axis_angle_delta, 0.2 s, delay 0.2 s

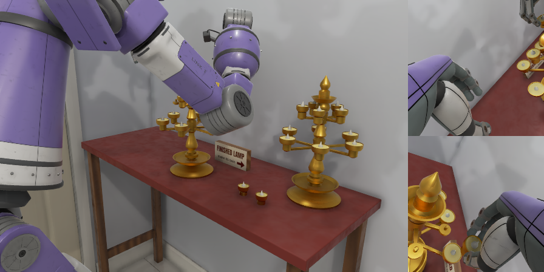R 521 -163 275, 3 3 -100, 78 62 4, 23, tips 15 27 124, 25 64 126, 6 65 125, -10 43 55. L 506 130 353, 1 0 -100, -83 56 0, 43, tips 15 -18 124, 24 -76 126, 7 -75 125, -10 -40 66. Base. Camera -406 -649 431, 82 49 -29, 51 -86 1

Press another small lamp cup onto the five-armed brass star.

right position: -0.4 4.6 0.5; rotation: 0.05 -0.08 1.00 5.0; gripper: 0.8; thumb: 0.4 3.4 -1.4; index: -0.4 -2.1 -0.8; middle: 0.0 -1.5 -0.6; ring: 0.0 -0.1 0.1
left position: 0.0 0.0 0.0; rotation: -0.94 0.27 -0.22 0.1; gripper: 4.3; thumb: 0.0 0.0 0.0; index: 0.0 0.0 0.0; middle: -0.1 0.0 0.0; ring: 0.0 0.0 0.0
